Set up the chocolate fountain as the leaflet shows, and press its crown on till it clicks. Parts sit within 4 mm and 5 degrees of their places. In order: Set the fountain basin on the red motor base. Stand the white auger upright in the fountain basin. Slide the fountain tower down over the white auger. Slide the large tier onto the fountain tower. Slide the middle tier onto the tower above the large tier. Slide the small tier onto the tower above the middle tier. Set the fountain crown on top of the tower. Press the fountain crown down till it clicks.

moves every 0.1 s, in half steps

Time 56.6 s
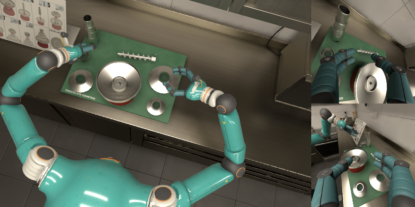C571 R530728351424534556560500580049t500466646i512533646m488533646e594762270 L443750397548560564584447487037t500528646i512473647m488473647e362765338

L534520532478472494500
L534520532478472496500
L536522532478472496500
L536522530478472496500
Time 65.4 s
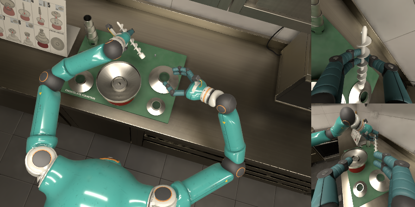C571 R530728351424534556560500580049t500466646i512533646m488533646e594762270 L481752416517565574580447528003t500510645i512490646m488489646e408750354

L502460486524524510500
L502462486524524510500
L500464484524522510500
L500464480524522510500
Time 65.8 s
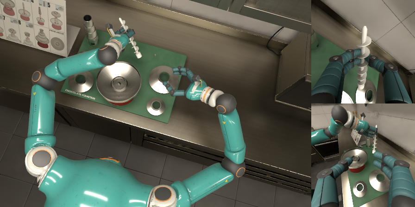C571 R530728351424534556560500580049t500466646i512533646m488533646e594762270 L481743413526552582587451503003t500510645i512490646m488489646e402748354

L500466476524524510500
L498468474524524510500t500477488m500521489
L496470472524524510500
L496474468524524510500
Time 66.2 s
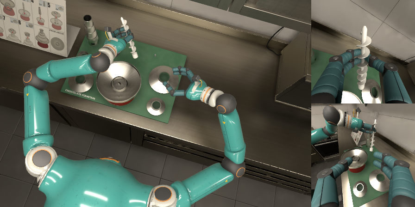C571 R530728351424534556560500580049t500466646i512533646m488533646e594762270 L481736407537538585589460479003t500510645i512490646m488490646e394747352

L496480464524524510500
L495486462524524510500
L493494460524524510500
L493498460524524510500
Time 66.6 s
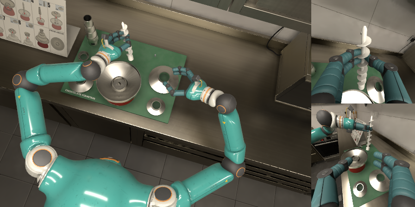C571 R530728351424534556560500580049t500466646i512533646m488533646e594762270 L480732398550526583586474457003t500510645i512490646m488490646e384747350

L493506460524524512500
L493514462524524512500e456524481
L492522468522522510500e458532481
L492526476520520508500e458524479
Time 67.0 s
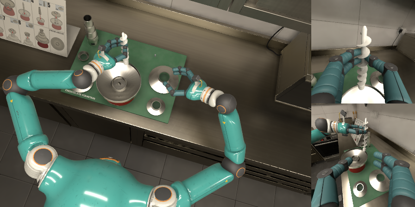C571 R530728351424534556560500580049t500466646i512533646m488533646e594762270 L479735390562517577579491439003t500510645i512490646m488490646e374751346

L496526486516516506500e464514482
L498520492510510504500
L500512496504506502500
hold
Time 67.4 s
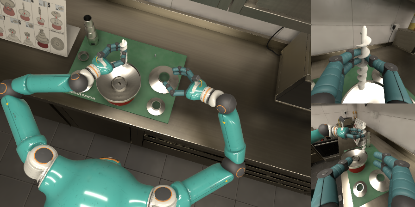C571 R530728351424534556560500580049t500466646i512533646m488533646e594762270 L479739388568513572573499432003t500510645i512490646m488490646e368754343

hold
hold
hold
B496500500
B483500500
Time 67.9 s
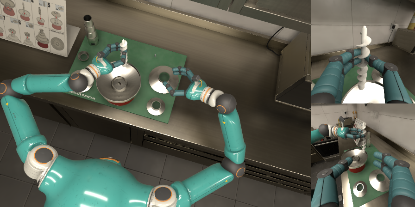C571 R530729351424534556560500580049t500466646i512533646m488533646e594762269 L479739388568513572573499432003t500510645i512490646m488490646e368754342

L498498496502500500500 B468500500
B457500500
B456500500
B464500500
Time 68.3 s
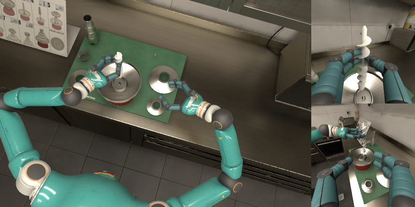C571 R524728334424534556559500580049t500466646i512533646m488533646e589762253 L473738371568512572573500432003t500510645i512490646m488490646e363754327

B481500500
hold
hold
hold
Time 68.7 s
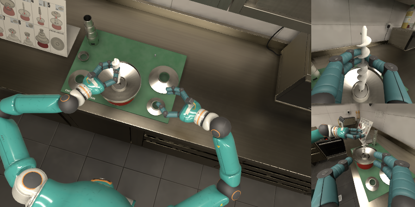C571 R523729331424534556560500580049t500466646i512533646m488533646e588762249 L472739367568512572573500432003t500510645i512490646m488490646e361754322

L500498498
hold
hold
hold
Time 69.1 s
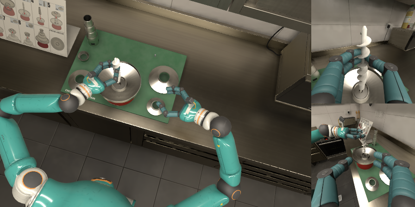C571 R523728330424534556560500580049t500466646i512533646m488533646e588762249 L472739367568512572573500432003t500510645i512490646m488490646e361754322

L500502502502494498500
L500506502502488496500
L500522502502488496500
L500536502502490498500
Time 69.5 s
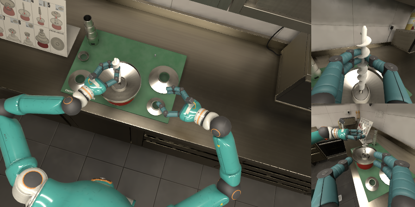C571 R523728330424534556560500580049t500466646i512533646m488533646e588762249 L472741368563510577577499436003t500510645i512490646m488490646e364757323

L500540500
L500534500
L500526500e504538496
L502520498e514564496
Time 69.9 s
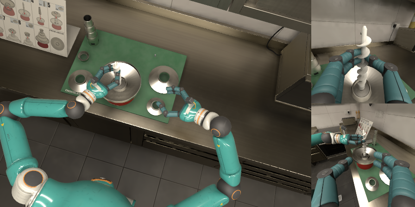C571 R523728330424534556560500580049t500466646i512533646m488533646e588762249 L472749368562510578579499438003t500510645i512490646m488490646e365764323

L504518498e532596490
L498516500500498498500e540612483
L494512504e528576484
Le510528492
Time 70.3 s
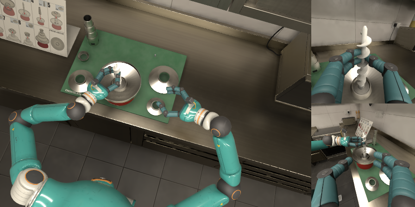C571 R523729330424534556560500580049t500466646i512533646m488533646e588762249 L472753368561510578579499438003t500510645i512490646m488490646e371784320

hold
hold
hold
hold
Lt500483492i500516493m500516492
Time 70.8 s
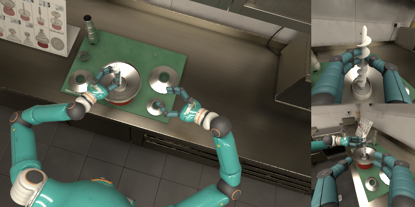C571 R523728330424534556560500580049t500466646i512533646m488533646e588762249 L472753368561509579579499439003t500510645i512490646m488490646e371784320

Lt500494498i500506498m500506498
Lt500501500i500499500m500499500
Lt500502500i500498500m500498500
Lt500503500i500497500m500497500
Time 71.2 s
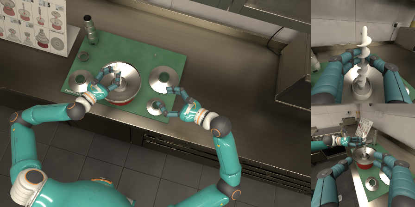C571 R523728330424534556560500580049t500466646i512533646m488533646e588762249 L472753368561509579579499439007t500513646i512488647m488488647e371784320

Lt500503500i500496500m500496500
Lt500512500i500488500m500488500
Lt500513500i500488500m500488500
Lm500490500
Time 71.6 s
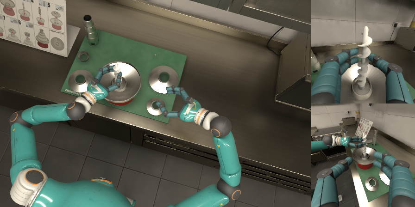C571 R523728330424534556560500580049t500466646i512533646m488533646e588762249 L472753368561509579579499439026t500522646i512479647m488479647e371784320

Li500495500
hold
hold
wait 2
L482498486498498502500t500508500i500492500m500492500
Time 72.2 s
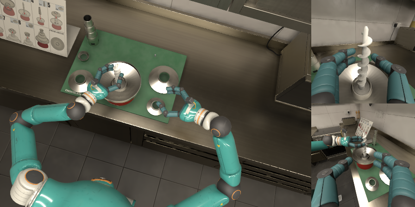C571 R523728330424534556560500580049t500466646i512533646m488533646e588762249 L472753368561509579579499439036t500527646i512474647m488474647e371784320

L462492473498496502500t500515500i500485500m500485500
L440484479496492502500i500486500m500486500
L422482497494490504500
L414480523492488504500
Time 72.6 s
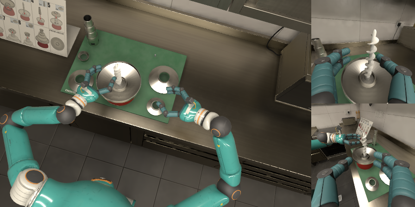C571 R523728330424534556560500580049t500466646i512533646m488533646e588762249 L459750364557513581582499443063t500541646i512461647m488460647e361779317

L413484549492488504500
L427496571492488506500
L441510585492486506500
L455522591492486504500
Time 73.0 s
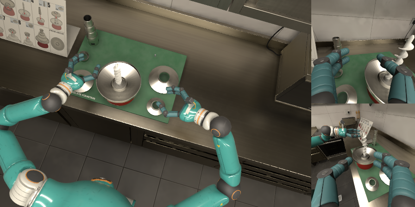C571 R523728330424534556560500580049t500466646i512533646m488533646e588762249 L443748378548520585587498451065t500542646i512459647m488459647e351772312

L463530596492488504500
L473536596494488506500
L479540598494486506500
L483544598492486506500
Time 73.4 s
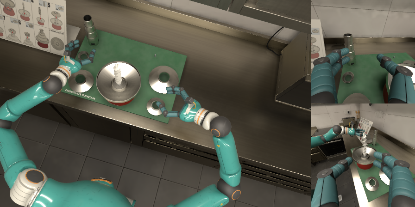C571 R523728330424534556560500580049t500466646i512533646m488533646e588762249 L435756400539526588592499460066t500542646i512459647m488459647e355773315

L487544596492488504500
L489546592494488504500
L491544584494488506500
L493532564496490504500
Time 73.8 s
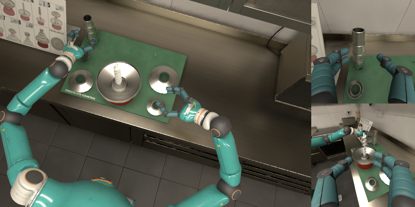C571 R523728330424534556560500580049t500466646i512533646m488533646e588762249 L432766421530533590595500468066t500542646i512459647m488459647e365775320

L495522542498494502500
L498510520
L500504506
hold
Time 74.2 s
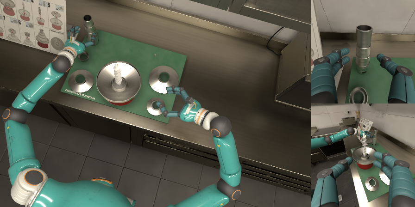C571 R523728330424534556560500580049t500466646i512533646m488533646e588762249 L431769426527534590596500471066t500542646i512459647m488459647e368775322

hold
hold
L506504516498500500500
L512508532
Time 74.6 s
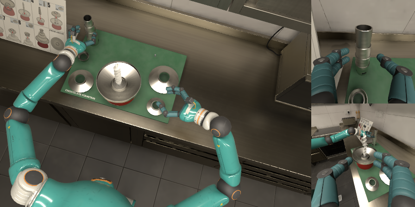C571 R523728330424534556560500580049t500466646i512533646m488533646e588762249 L432770429527535590596500471066t500542646i512459647m488459647e370775323

L514510536
L512512532
L508510528
L508508524
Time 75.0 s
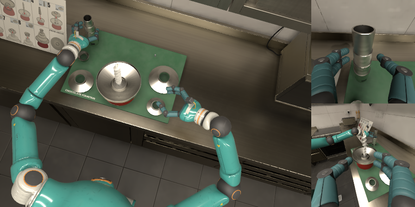C571 R523728330424534556560500580049t500466646i512533646m488533646e588762249 L434772436527535590596500471066t500542646i512459647m488459647e376774326

L504506514
L502502504
hold
Lt500496500i500504500m500504500
Lt500495500i500505500m500505500
Lt500495500m500505500
